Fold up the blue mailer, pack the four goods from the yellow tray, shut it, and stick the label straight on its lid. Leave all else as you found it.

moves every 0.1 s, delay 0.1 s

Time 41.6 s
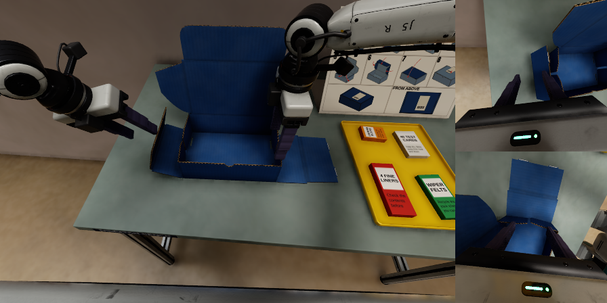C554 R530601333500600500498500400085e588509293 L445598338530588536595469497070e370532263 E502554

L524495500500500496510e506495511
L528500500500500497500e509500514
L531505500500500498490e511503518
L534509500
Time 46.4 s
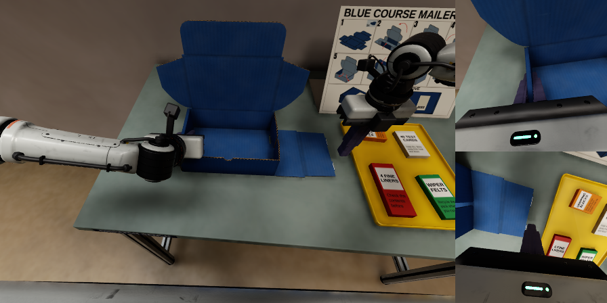C554 R575611332500600500600500503000e617519274 L469616352504563578600499495009e397546290 E502554

R501526515 L498509498
R498514506
R493506501
R490502501
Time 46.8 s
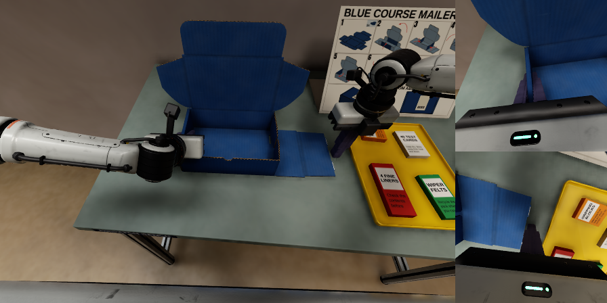C554 R575620336500600500600500504000e613524278 L469616352504563578600500495009e397546290 E502554

R491499501500500500500
R495495502501500500500
R495491502509500501500
R495489501517500501500
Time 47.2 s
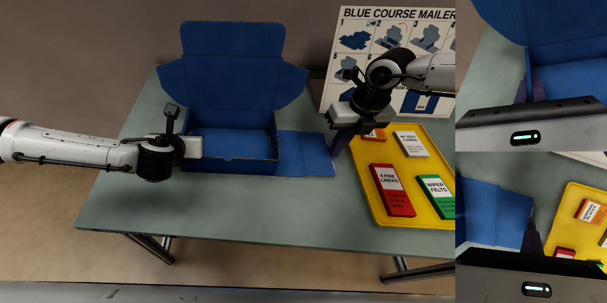C554 R573619337501600502600499504000e612524279 L469616352504563578600500495009e397546290 E502554

R494488500522502501500
R491487501523505502500
R488485501516507502500
R485484501508507502500
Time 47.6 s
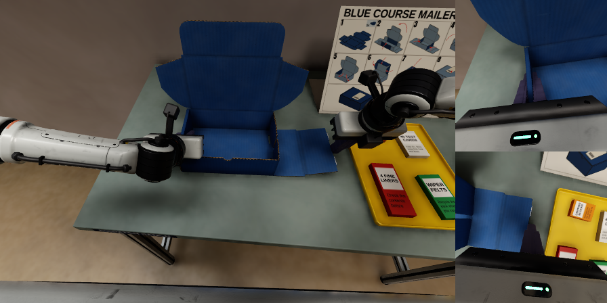C554 R572614337502595530600498499000e621522269 L469616352504563578600500495009e397546290 E502554

R481485501503504501500
R479487501501500502500
R477487501501497507500e499495500
R477489501500496511515e505498493
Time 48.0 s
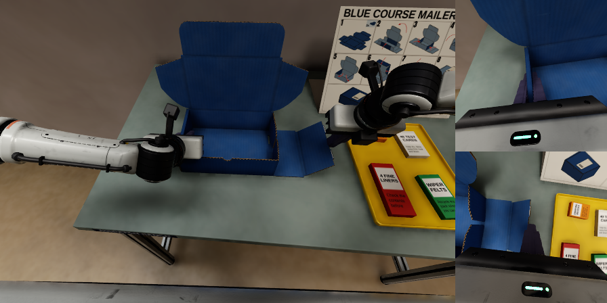C554 R568607337504593538600499491000e621520269 L469616352504563578600500495009e397546290 E502554

R480495501500497513500e506501491
R484498501501499512535e507503490
R488490501501500512500e509504487
R490483501500500512535
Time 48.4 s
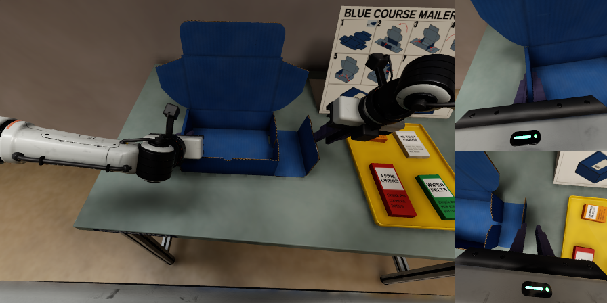C554 R559603337486591538598517495034e623520266 L469616352504563578600500495009e397546290 E502554

R488483502501500512500
R483487502501500511525
R479492502500500508500
R476495502500500504510
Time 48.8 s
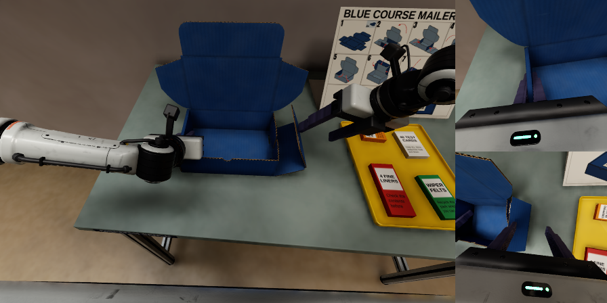C554 R553597337471587539594534495080e626521261 L469616352504563578600500495009e397546290 E502554

R472499503500500502500
R469504503500500502491
R467508503e484499523
R466510503500500500472e481497525
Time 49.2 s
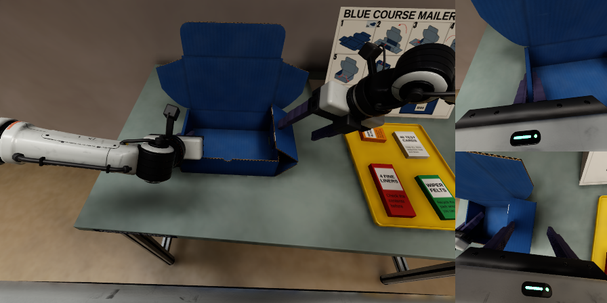C554 R540597338467586539593537495090e622521268 L469616352504563578600500495009e397546290 E502554

R469510506502500498500e476498527
R474511510503501496472
R482515513505502492500
R489520514507502487492
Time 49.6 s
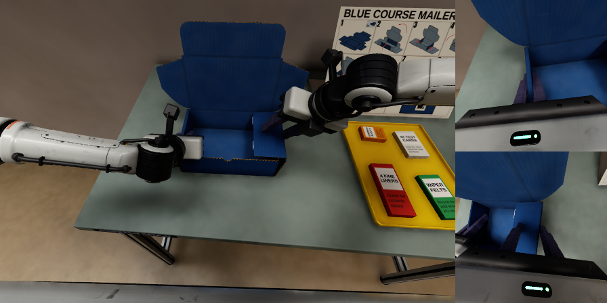C554 R527601341472586543594533495050e612520279 L469616352504563578600500495009e397546290 E502554

R497524514509502484500
R500525514510502483486
R503524514511502483500
R502522513512501485490
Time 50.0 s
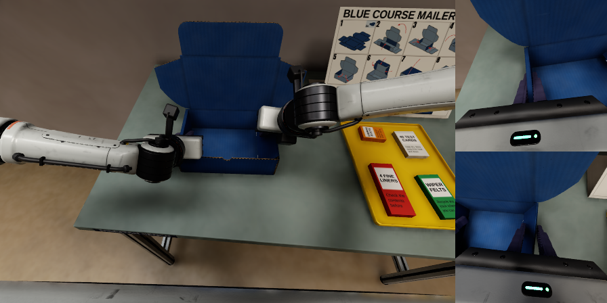C554 R527610347495583555599510495031e598522291 L468616352503563578600500496009e397546291 E502554

R506516513513501491491
R507511514514500498500
R509508513514500500500
R510504511512501499485
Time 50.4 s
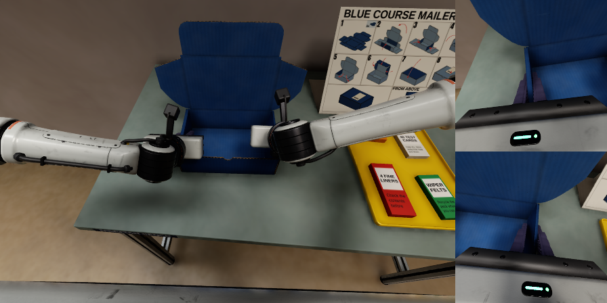C554 R528614351503572569600501496023e591528295 L469616352503563578600500496009e397546291 E502554

R509502507508501498500
R508502505
R507503504
R507504503
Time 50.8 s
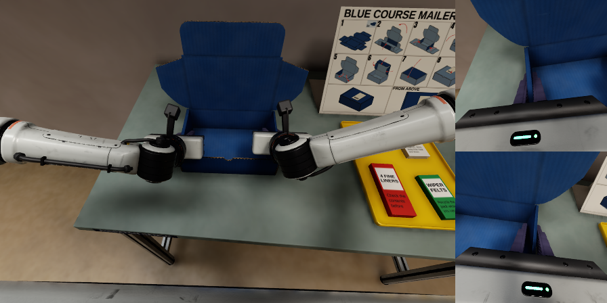C554 R529614353502563578600501497021e591532294 L469616352503563578600500496009e397546291 E502554

R505507503502501499500
R504510502504501499500e496505502
R503515501504501499500e485497507
R504519501504501499497e475489511 L500509499
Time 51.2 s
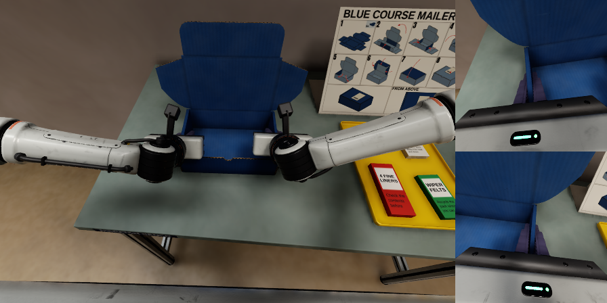C554 R530615354503561579600501496011e591533295 L469616352503563578600500496009e397546291 E502554

R504521501505500499500e474492510 L501512499505501500500
R504521501e476500508 L502515499506501499500
R505520501 L502517499506501499500
L501518499507501500500
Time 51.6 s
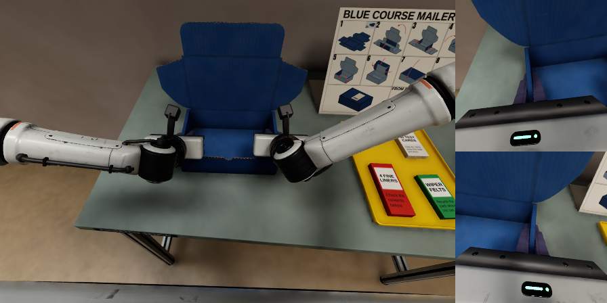C554 R530616354503561579600501496010e582523298 L469616353503562578600499496009e398547291 E502554

L501519499
hold
R504519501506501499500
hold
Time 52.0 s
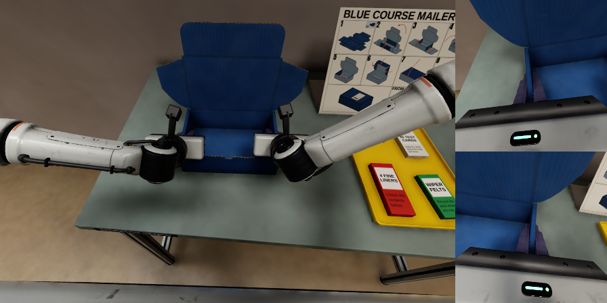C554 R531616355503561579600501496009e582522298 L469616353503561579600501496009e398547292 E502554

hold
R502510501503500499500 L501510498503500499500
R500502499501499499500e505507499 L501503496501499499500
R500498490e510514498 L501499487
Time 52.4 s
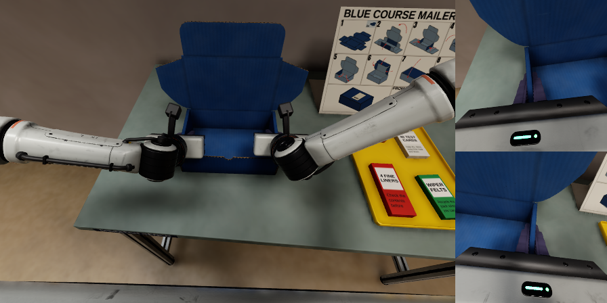C554 R530616353503563577600500496010e582521297 L469616351502564577600500497010e398546291 E502554

R499498480504500500518 L501498478505501499518
R500499484 L501500483
R500501496
hold
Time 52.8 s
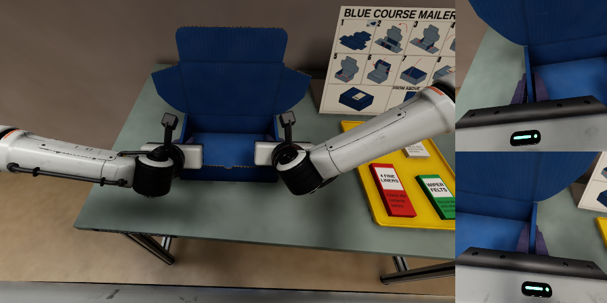C554 R530615347502561579600500497009e585524297 L469615345503562578600499497027e397548289 E502554

hold
R501500499 L500500499
R501496499499501500500 L500496499499500501500
R501487500495501500500 L499487500495499501500e501485504
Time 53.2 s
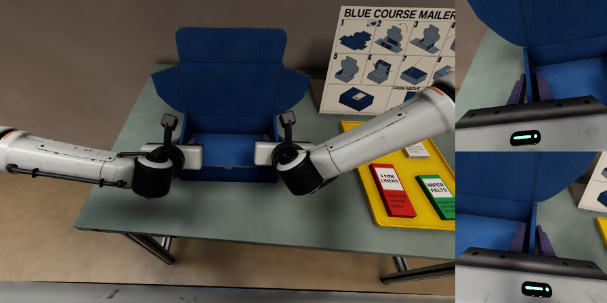C554 R530615347502562579600500497028e585524296 L469615345504562578600499496027e396548289 E502554

R501478498491500500500 L499479498491499501500e497476504
R500474489486500500500e513467489 L499474494487500501500e495472502
R500472481482500500500e518472485 L499472490483500501500e495470501
R499471478481500501500e517474484 L500471488481500500500e498470501
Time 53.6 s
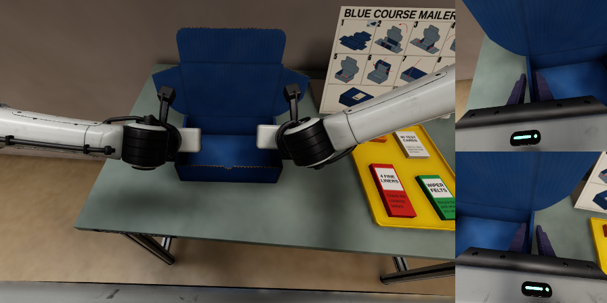C555 R530605344502574567600500497028e589513293 L469605343502574567600500497027e395539290 E502554

R501471477482500501540 L497472486481500500500
R513470481486500500540 L482473478484500501500
R527471484491500500540 L466476470488499501500
R540481483493500500536 L460478466489499500500
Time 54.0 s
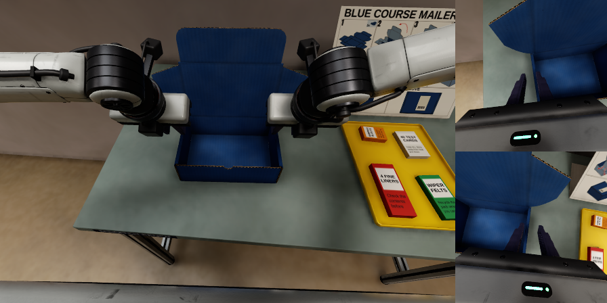C555 R532593335502587549600500497038e597502285 L465594336502588548600500497027e391527288 E502554

R549493481494500500500 L459478466489499500500
R553500480494499500500 L458478466490499501500
R553501479494499500500e544524455 L458478466490499501500
R553501479494500500500e540530453 L458478466492499501500
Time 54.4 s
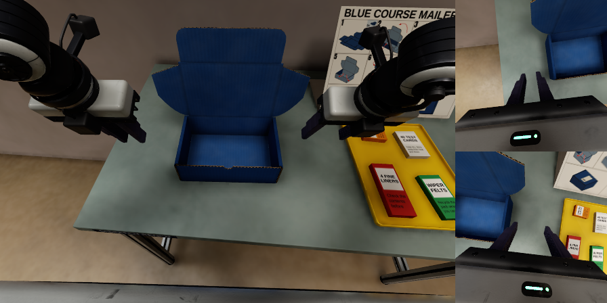C555 R555588326500592540600501498074e616503268 L445582319501595532600499498027e376523272 E502554

R553501479494500499500e533531452 L461480469495500501500
R554501479494500499500 L475489481497500501500
R554501479494500499500 L491498494
R554503480494500499500
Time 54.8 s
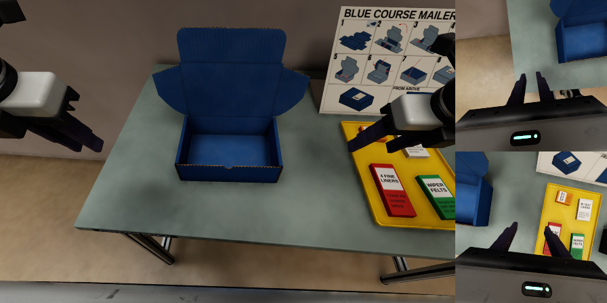C554 R579587317499595532600501499074e632517246 L432575308501596526600499498027e367523255 E502554

R552507480494501499500
R542520484496501499500
R530531488
R517522494
